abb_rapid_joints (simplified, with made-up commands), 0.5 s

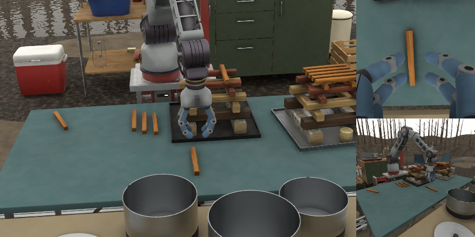R joints -10 38 93 0 49 -81, 894 101 96, 0 0 -100, 0 100 0, 28, tips 18 -22 146, 18 22 146, -18 22 146, -18 -22 146. Torso joints 357. Base. Camera 2272 8 820, -90 2 -44, 5 100 -4
MoveAbsJ [-9.6,38.3,92.8,0.3,49.1,-80.7], v10, fine, tool0;
g_MoveTo 28.3;
Set_thumb [18.4,-22.2,146.2];
Set_index [18.4,22.2,146.2];
Set_middle [-18.4,21.8,146.1];
Set_ring [-18.4,-22.1,146.2];
Set_torso [357.1];
Set_base [0.0,0.0,0.0];

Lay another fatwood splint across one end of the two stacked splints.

MoveAbsJ [-8.1,43.6,88.6,0.1,47.6,-82.0], v100, fine, tool0;
Set_thumb [18.4,-21.6,146.2];
Set_index [18.4,21.9,146.1];
Set_middle [-18.4,21.7,146.0];
Set_ring [-18.4,-22.0,146.2];
Set_base [0.0,0.2,0.0];
